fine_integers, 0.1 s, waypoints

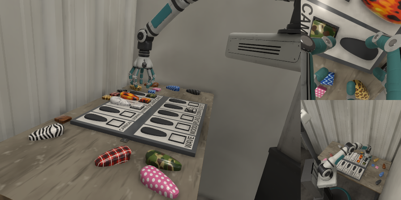R 619 379 75, 0 0 -100, 90 43 0, 86, tips 0 -52 146, 48 -15 146, 30 41 146, -30 41 146, -49 -16 146. Base. Camera -426 639 330, 91 -28 -31, -26 -96 9
61943,37941,7531,-16745,-26538,23,8650,0,-5205,14645,4848,-1546,14649,2978,4118,14648,-2966,4134,14649,-4911,-1569,14617,0,0,0

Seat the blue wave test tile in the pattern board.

68727,30208,6964,-16682,-26614,32,8663,0,-5265,14639,4852,-1549,14663,3013,4146,14652,-2919,4054,14601,-5020,-1647,14618,-1,1,0
